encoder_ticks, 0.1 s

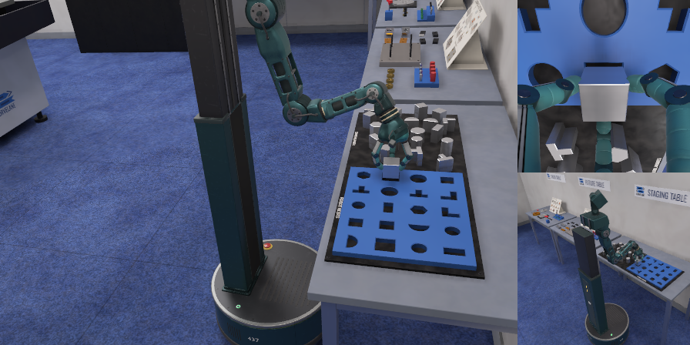R joints 1 9 105 -17 -77 -156, 482 -39 896, 0 0 -100, -89 45 0, 52, tips 0 -35 152, 31 18 152, -28 16 151. Torso joints 750. Base. Camera 579 -1426 1708, -32 79 -51, 94 32 -10
2061,2145,3247,1859,1167,271,52,0,-35,152,31,18,152,-28,16,151,750,0,0,2048

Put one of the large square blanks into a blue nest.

2063,2146,3239,1856,1173,277,37,0,-17,146,9,2,141,-9,5,143,751,0,0,2048
